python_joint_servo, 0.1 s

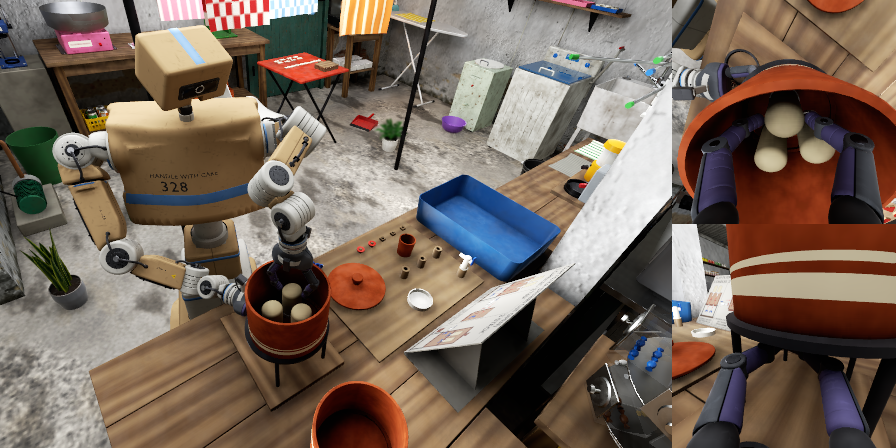R joints 40 -5 -88 63 37 -2 130, 485 167 108, 69 71 12, 71 -70 1, 0, tips 0 -7 146, 0 7 145. L joints 126 -1 -137 56 -70 53 16, 500 184 223, 0 0 -100, 59 80 0, 47, tips 0 33 146, 0 -31 146. Torso joints 459. Base. Camera 1032 54 907, -70 30 -65, 32 94 9
right.servo_j([0.694, -0.095, -1.531, 1.092, 0.638, -0.028, 2.277])
right.gripper.move(0.000)
right.move_thumb(0.000, -0.007, 0.146)
right.move_index(0.000, 0.007, 0.145)
left.servo_j([2.199, -0.020, -2.387, 0.982, -1.221, 0.934, 0.284])
left.gripper.move(0.047)
left.move_thumb(0.000, 0.033, 0.146)
left.move_index(0.000, -0.031, 0.146)
torso.move(0.459)
base.move(0.000, 0.000, 0.000)

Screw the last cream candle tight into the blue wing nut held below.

right.servo_j([0.695, -0.094, -1.532, 1.095, 0.638, -0.030, 2.276])
right.move_thumb(0.000, 0.020, 0.129)
right.move_index(0.000, -0.029, 0.120)
left.servo_j([2.172, -0.027, -2.344, 0.924, -1.307, 0.908, 0.689])
left.gripper.move(0.048)
left.move_thumb(0.000, 0.034, 0.146)
left.move_index(0.000, -0.032, 0.146)
